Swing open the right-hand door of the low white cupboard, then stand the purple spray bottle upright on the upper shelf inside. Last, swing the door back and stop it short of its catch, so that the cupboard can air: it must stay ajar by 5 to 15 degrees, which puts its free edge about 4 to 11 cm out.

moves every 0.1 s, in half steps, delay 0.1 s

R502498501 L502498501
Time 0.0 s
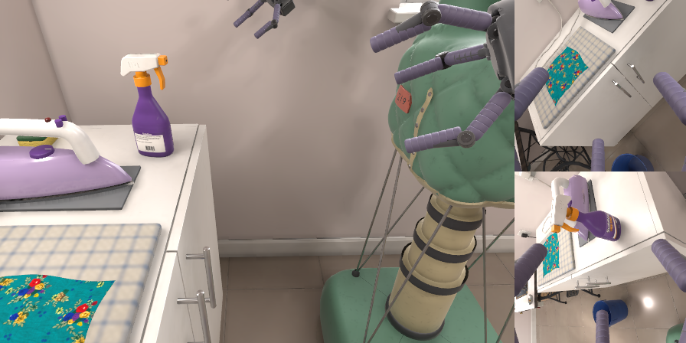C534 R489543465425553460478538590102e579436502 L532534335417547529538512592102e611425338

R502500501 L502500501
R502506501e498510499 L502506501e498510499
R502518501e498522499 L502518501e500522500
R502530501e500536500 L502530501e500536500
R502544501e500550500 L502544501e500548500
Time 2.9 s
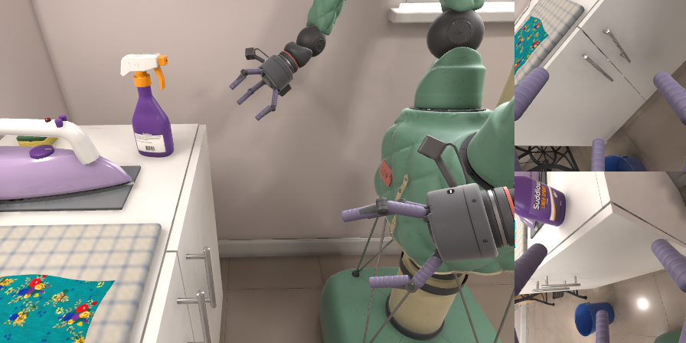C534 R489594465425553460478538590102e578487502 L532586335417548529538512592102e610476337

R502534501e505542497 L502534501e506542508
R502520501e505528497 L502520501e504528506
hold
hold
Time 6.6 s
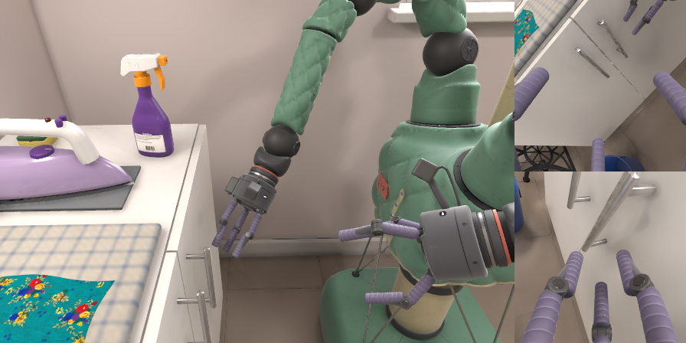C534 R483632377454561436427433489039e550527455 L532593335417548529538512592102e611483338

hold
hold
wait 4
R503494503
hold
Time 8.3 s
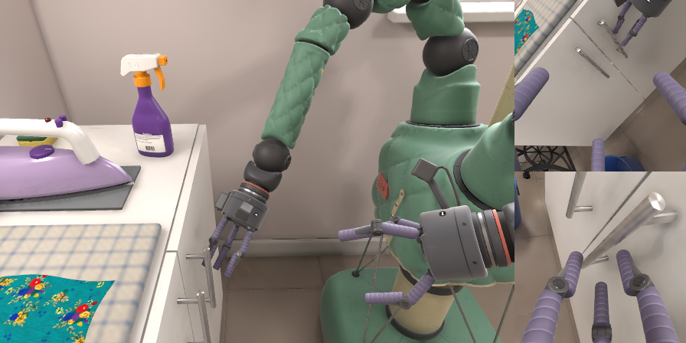C534 R478637368455562436428432485039e546532449 L532593335417548529538512592102e611483338

R476516464
R481514470499500502500
R487508481
hold
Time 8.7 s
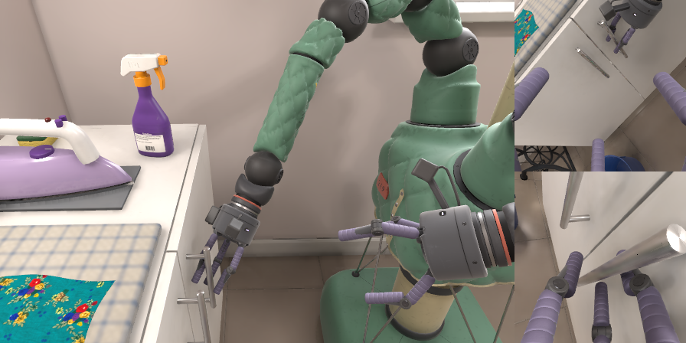C534 R474640362455562436428432485039e543537444 L532593335417548529538512592102e611483338

hold
R500498500500500500461
hold
hold
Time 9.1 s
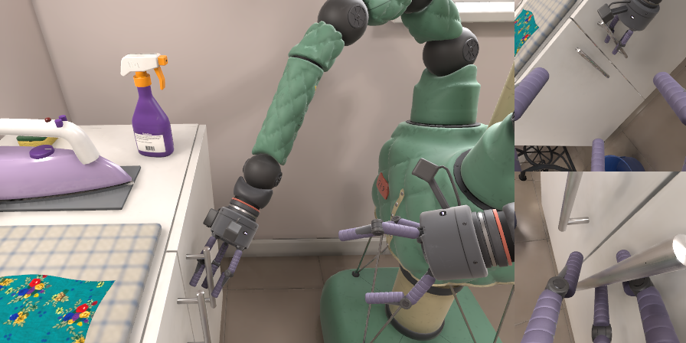C534 R474641361455562435428432485038e543538443 L532593335417547529538512592102e611483338

hold
hold
hold
hold
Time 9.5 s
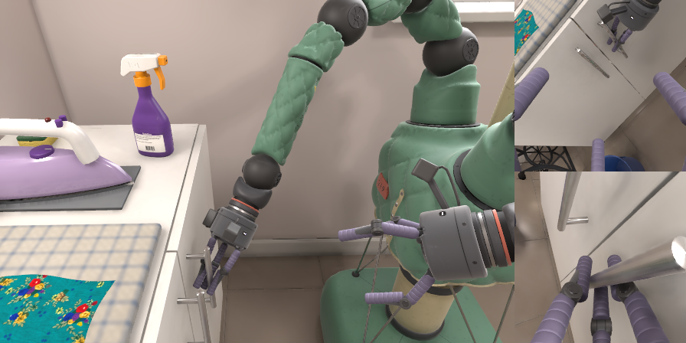C534 R473641361455562436428432485019e543539443 L532593335417547529538512592102e611483338

hold
R506496502 L499496504
R518496502498498499500 L483488518497506501500
R536496506498494499500 L464478537497514501500
R562496510498490499500 L440464558495524503500
R585496516498486499500 L422454575495532503500
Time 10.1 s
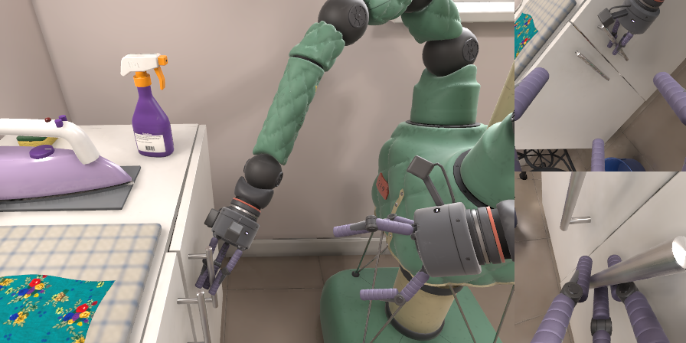C534 R476641362456562435429432483019e544537444 L529591338418548532542512590102e611483339

R606496523500484500500 L410446586493536502500
R618496531501482498500 L406444591492538504500
R624496538501480498500e526458534 L403444594492538504500
R626496545501478498500 L403444594494538504500
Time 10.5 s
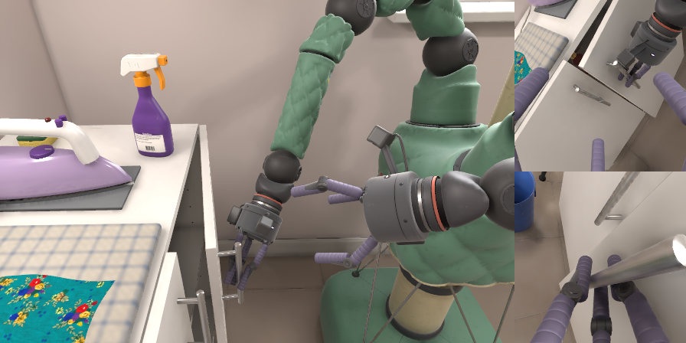C534 R490641364461561431431431478019e548534447 L517585349424548543556515581102e608482339

R624496552501478498500 L403444594494538504500
R622496558501478498500 L403444594494538504500
R617496565501478498500 L406444591492538504500
R614496570501478498500 L409448588495536503500
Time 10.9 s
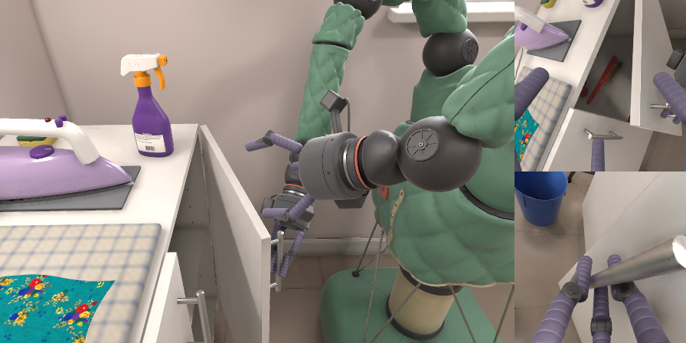C534 R510641372470561427434431470019e553528453 L501577363434549557571519567102e600482337

R610496575501478498500 L424454574495530503500
R605496582501478498500 L442466559497522503500
R601496587501478498500 L464476537497514503500
R598496592501478498500
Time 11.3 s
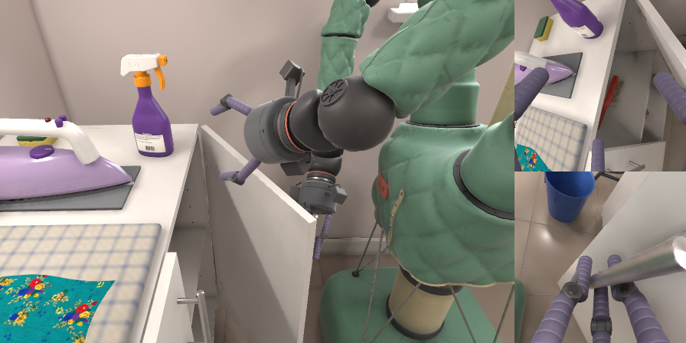C534 R527641383479562424438431461019e556524463 L489570376444550566582522553102e590483338

R588496591501478498500
R578496588501480498500
R562496574501484498500
R547496560501488498500
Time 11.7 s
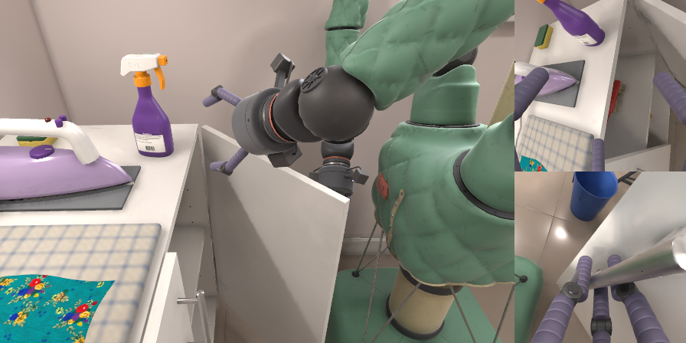C534 R542641397488562422443431454019e558522475 L486569378446550567583523550102e588483338

R530496537
hold
hold
hold
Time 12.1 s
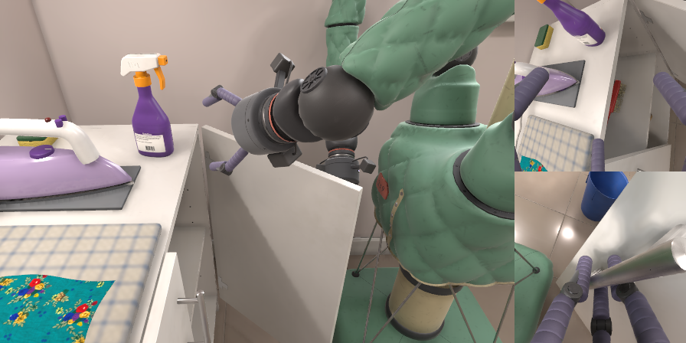C534 R548641405493562422446432451019e559521482 L486569378446550567583523550102e588483338

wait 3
L504494501
hold
L504492501
L504494501
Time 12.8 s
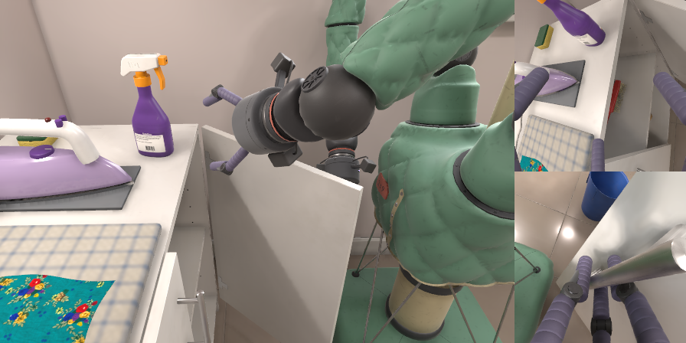C534 R548641405493562422446432451019e559521482 L486568378446550567583523550102e588483338

hold
hold
hold
L493504521494500504500
L480510542487498508500
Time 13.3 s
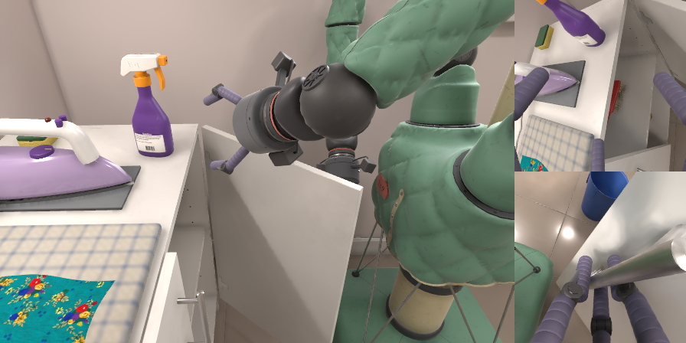C534 R548641405493562422446432451019e559521482 L486568378446550567583523550102e589483338

L466518571478498516500
L455524588470496519500
L449528601467494523500
L447528607464494524500
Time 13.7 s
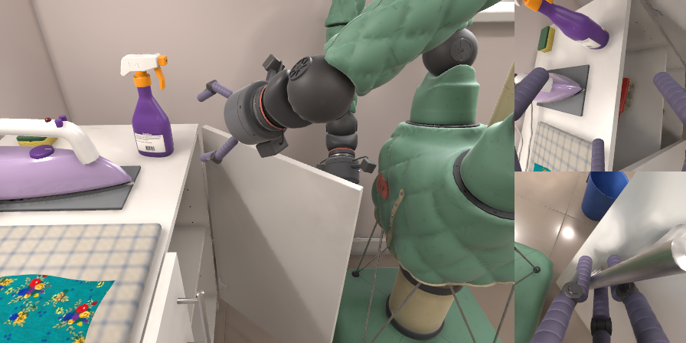C534 R548641405493562422446432451019e559521482 L481572388441553561580535548102e585484341

L451528602465494522500
L455526595468496521500
L460524588470496519500
L461522584472496520500
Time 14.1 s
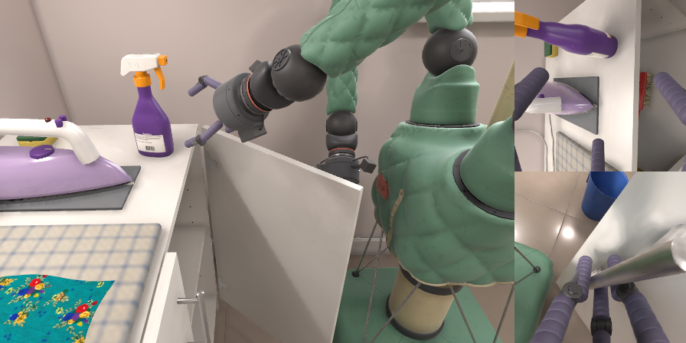C534 R548641405493562422446432451019e559521482 L472576404433555549574553542102e580489350

L464520581473496518500
L470518570478496516500
L474514557481496513500
L483508537488498511500
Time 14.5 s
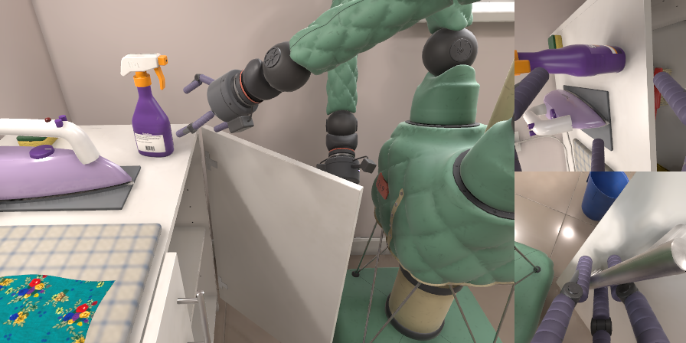C534 R548641405493562422446432451019e559521482 L466580416427555540568564535102e581502360

L491502520
hold
hold
hold
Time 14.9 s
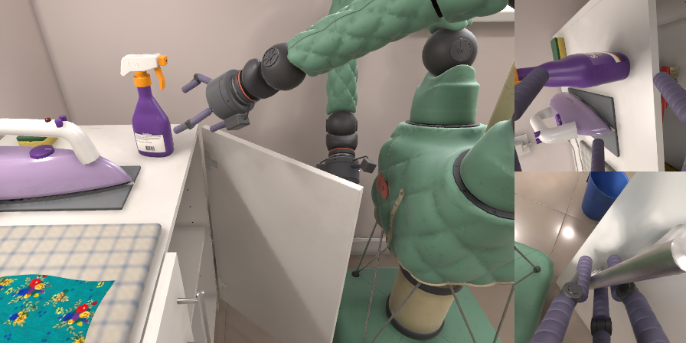C534 R548641405493562422446432451019e559521482 L464581420425554537565568533102e582509365

hold
L484510509
L465524518
L444540530
L432544534
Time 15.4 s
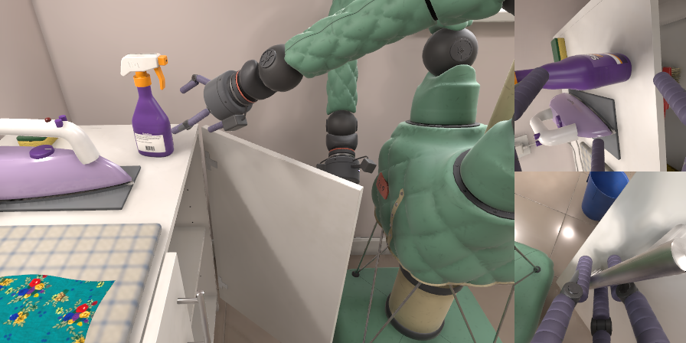C534 R548641405493562422446432451019e559521482 L462583421425554537565568533102e580511366

L430542533
L432536532
L437524529
L444516528
